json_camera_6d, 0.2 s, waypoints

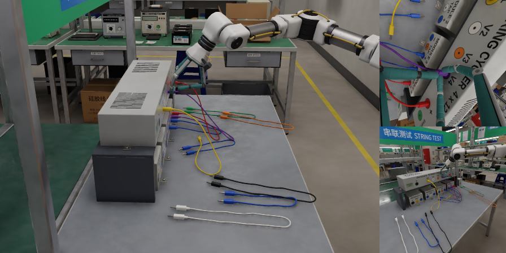R -67 -130 1527, -58 73 36, -81 -55 -18, 11, tips 0 -16 168, 9 -2 194, -10 -2 195. Base. Camera 1460, 0 -92 -40
{"arm": {"position": [-0.067, -0.130, 1.527], "rotation": [-0.061, 0.397, -0.916, -0.814, -0.551, -0.185], "gripper": 0.011, "thumb": [0.000, -0.016, 0.168], "index": [0.009, -0.002, 0.194], "middle": [-0.010, -0.002, 0.195]}, "base": [0.000, 0.000, 0.000]}

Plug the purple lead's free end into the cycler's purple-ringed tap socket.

{"arm": {"position": [-0.065, -0.129, 1.527], "rotation": [-0.060, 0.396, -0.916, -0.815, -0.549, -0.184], "gripper": 0.026, "thumb": [0.000, -0.016, 0.168], "index": [0.020, 0.005, 0.191], "middle": [-0.022, 0.004, 0.192]}, "base": [0.000, 0.000, 0.000]}
